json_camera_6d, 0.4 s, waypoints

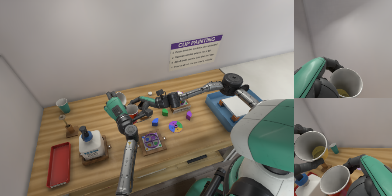R -74 74 807, -72 69 6, -54 -61 59, 53, tips 15 11 125, 23 80 126, 6 78 125, -10 43 55, -22 42 51. L -142 12 749, -19 -18 96, 57 78 26, 52, tips 15 -11 124, 24 -79 125, 6 -79 125, -10 -43 56, -22 -42 50. Base. Camera 848, -3 -69 -72
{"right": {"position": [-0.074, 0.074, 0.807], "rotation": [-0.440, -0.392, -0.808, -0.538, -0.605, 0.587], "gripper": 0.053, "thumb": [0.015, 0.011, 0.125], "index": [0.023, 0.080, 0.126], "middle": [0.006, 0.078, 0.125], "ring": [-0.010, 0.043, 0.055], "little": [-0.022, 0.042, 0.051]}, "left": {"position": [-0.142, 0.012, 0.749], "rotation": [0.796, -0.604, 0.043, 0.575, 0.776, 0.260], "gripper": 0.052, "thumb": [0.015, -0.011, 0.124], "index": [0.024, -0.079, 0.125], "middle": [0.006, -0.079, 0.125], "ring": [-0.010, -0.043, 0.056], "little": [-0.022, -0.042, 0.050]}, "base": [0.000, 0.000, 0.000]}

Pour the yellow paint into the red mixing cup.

{"right": {"position": [-0.074, 0.074, 0.807], "rotation": [-0.440, -0.392, -0.808, -0.538, -0.606, 0.587], "gripper": 0.039, "thumb": [0.016, 0.020, 0.124], "index": [0.024, 0.076, 0.125], "middle": [0.006, 0.074, 0.125], "ring": [-0.011, 0.044, 0.055], "little": [-0.021, 0.042, 0.051]}, "left": {"position": [-0.130, 0.005, 0.740], "rotation": [0.882, -0.424, 0.207, 0.310, 0.852, 0.422], "gripper": 0.038, "thumb": [0.015, -0.020, 0.124], "index": [0.023, -0.075, 0.125], "middle": [0.006, -0.074, 0.125], "ring": [-0.010, -0.043, 0.056], "little": [-0.021, -0.042, 0.050]}, "base": [0.000, 0.000, 0.000]}
